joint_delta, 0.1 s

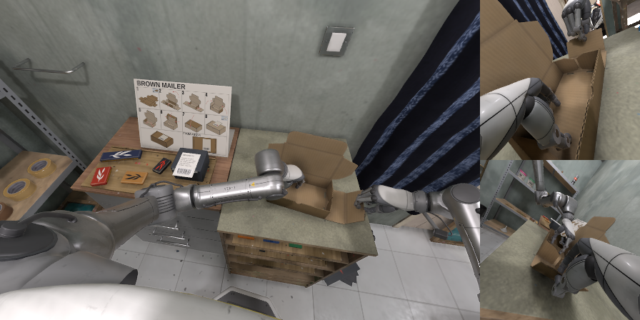R joints 11 41 -3 97 99 -81 -68, 530 -303 914, 7 40 -91, 15 90 40, 0, tips 18 43 122, 20 58 124, 7 47 73, -11 44 64. L joints 34 19 -58 102 25 -65 24, 557 -62 886, 1 -1 -100, -65 76 -1, 41, tips 12 -12 133, 16 -91 136, 7 -47 80, -11 -44 71. Torso joints 846. Base. Head 15 50. Camera 125 18 1540, 62 17 -77, 26 -97 0

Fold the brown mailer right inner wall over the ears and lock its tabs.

R518520466567443508593501t500508497i501491495m500500498r500501499 L501497494482507498496503t500502500i501497500m500500500r500500500 T499 B500500500
